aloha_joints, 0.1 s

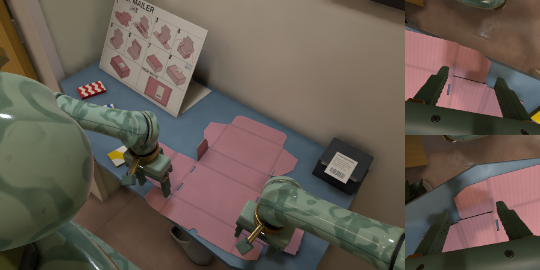R joints 99 41 -116 118 102 -73 97, 391 -150 48, 0 11 -99, -2 99 11, 70. L joints 71 42 -82 119 104 -103 109, 383 137 52, 0 -11 -99, -3 99 -11, 70. Torso joints 369. Base. Camera 49 -194 761, 58 34 -74, 53 -85 3
[1.234, 0.740, -1.425, 2.082, 1.810, -1.799, 1.905, 0.63, 1.726, 0.717, -2.017, 2.060, 1.787, -1.277, 1.687, 0.64, 0.369, 0.000, 0.000, 0.000]

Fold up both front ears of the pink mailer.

[1.169, 0.720, -1.436, 2.038, 1.723, -1.755, 1.863, 0.63, 1.657, 0.685, -2.027, 2.016, 1.714, -1.239, 1.688, 0.64, 0.368, 0.000, 0.000, 0.000]
